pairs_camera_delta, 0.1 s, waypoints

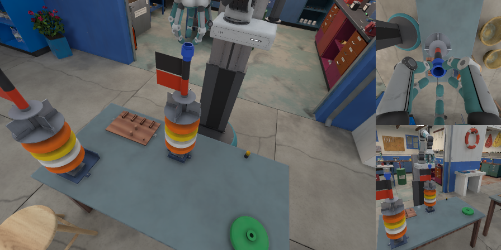R 3 -286 566, -10 67 73, -97 11 -22, 48, tips 0 -32 146, 29 -13 145, 18 25 145, -15 28 145, -31 -7 146. Base. Camera 913, 8 -67 -74

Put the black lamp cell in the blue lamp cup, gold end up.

position x=+0 y=-1 z=-3 rotation rx=+0.1 ry=+0.4 rz=+0.3 grip=+3 thumb thumb_x=+0 thumb_y=-1 thumb_z=+1 index index_x=+3 index_y=+2 index_z=+2 middle middle_x=+1 middle_y=+1 middle_z=+1 ring ring_x=-3 ring_y=+0 ring_z=+1 little little_x=-1 little_y=-4 little_z=+1 | base forward=+1 left=+0 turn_left=+0.0
